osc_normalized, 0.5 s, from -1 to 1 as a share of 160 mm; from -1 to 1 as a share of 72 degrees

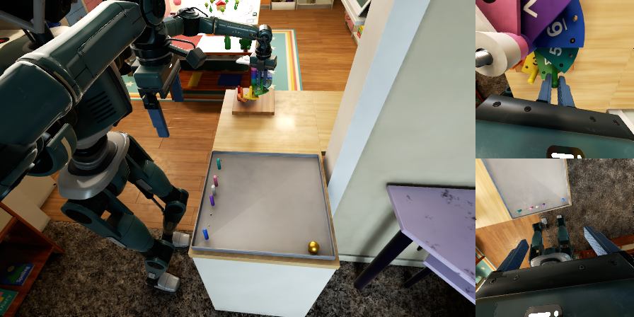R 332 -120 469, 0 0 -100, 0 -100 0, 110. L 512 520 166, -1 -1 -100, 97 -26 -1, 12. Base. Camera 531 -546 801, -10 67 -74, 99 10 -4

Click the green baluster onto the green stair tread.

[0.000, 0.000, 0.000, 0.000, 0.000, 0.000, -1.00, -0.002, -0.004, -0.067, 0.000, 0.000, 0.000, 0.99, 0.000, 0.000, 0.000]
